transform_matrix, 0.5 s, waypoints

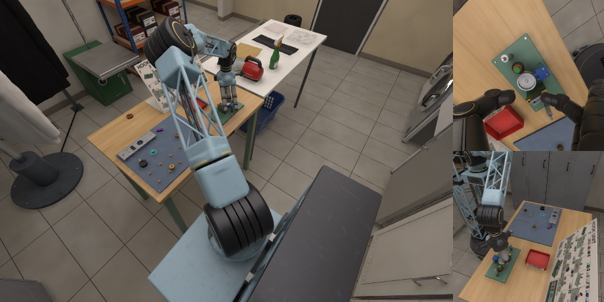R 565 -618 93, -1 1 -100, -77 64 1, 44, tips 0 -35 158, 30 121 160, 0 32 160, -30 125 157. Base. Camera -15 144 863, 36 -47 -81, -80 -60 0
matrix: -0.637 -0.771 -0.006 0.565 -0.771 0.637 0.014 -0.618 -0.007 0.014 -1.000 0.093; gripper: 0.044; thumb: 0.000 -0.035 0.158; index: 0.030 0.121 0.160; middle: 0.000 0.032 0.160; ring: -0.030 0.125 0.157
base: 0.000 0.000 0.000

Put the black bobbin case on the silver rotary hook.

matrix: 0.154 -0.988 -0.013 0.581 -0.988 -0.154 0.008 -0.509 -0.010 0.012 -1.000 0.113; gripper: 0.042; thumb: 0.000 -0.034 0.157; index: 0.030 0.122 0.159; middle: 0.000 0.031 0.160; ring: -0.030 0.124 0.158
